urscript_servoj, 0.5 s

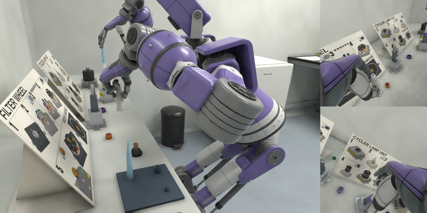R joints 121 60 -35 119 -99 115 -133, 454 -268 304, 0 0 -100, 100 0 0, 96, tips 15 -12 123, 21 106 124, 4 106 125, -13 107 122. L joints 109 78 -47 139 93 -72 55, 403 163 197, -9 -33 -94, -97 26 0, 9, tips 15 -30 124, 15 -64 125, 7 -45 63, -10 -42 56. Torso joints 295. Base. Camera 335 871 423, -8 -93 -36, -100 9 0
servoj([2.1140, 1.0544, -0.6096, 2.0687, -1.7272, 1.9997, -2.3256]) # right
rq_move(0) # right
set_thumb([0.015, -0.012, 0.123]) # right
set_index([0.021, 0.106, 0.124]) # right
set_middle([0.004, 0.106, 0.125]) # right
set_ring([-0.013, 0.107, 0.122]) # right
servoj([1.8947, 1.3565, -0.8180, 2.4204, 1.6210, -1.2590, 0.9535]) # left
rq_move(231) # left
set_thumb([0.015, -0.030, 0.124]) # left
set_index([0.015, -0.064, 0.125]) # left
set_middle([0.007, -0.045, 0.063]) # left
set_ring([-0.010, -0.042, 0.056]) # left
set_torso([0.295])
set_base([0.000, 0.000, 0.0000])

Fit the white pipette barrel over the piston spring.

servoj([2.1126, 1.0552, -0.6084, 2.0693, -1.7258, 1.9987, -2.3249]) # right
servoj([2.1000, 0.8258, -0.9668, 2.1910, 1.3821, -1.4877, 1.2220]) # left
rq_move(255) # left
set_thumb([0.016, -0.040, 0.121]) # left
set_index([0.016, -0.055, 0.122]) # left
set_ring([-0.010, -0.042, 0.057]) # left
set_base([0.000, 0.000, 0.0001])
